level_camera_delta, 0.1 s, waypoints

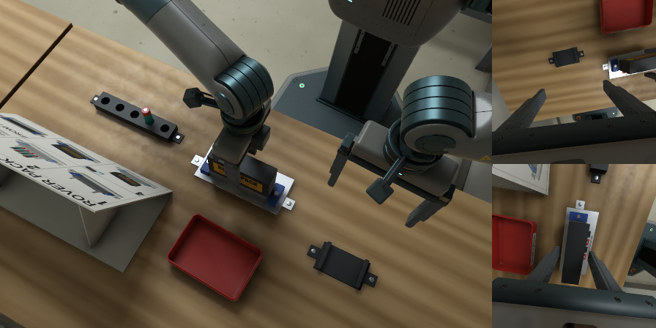R 0 782 366, 0 100 0, 45 0 89, 64. L 214 672 254, 0 100 0, -86 0 51, 128. Camera 879, 1 91 42, 100 -1 0

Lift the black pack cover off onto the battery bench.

R500523500499501500500 L500500500500500500500
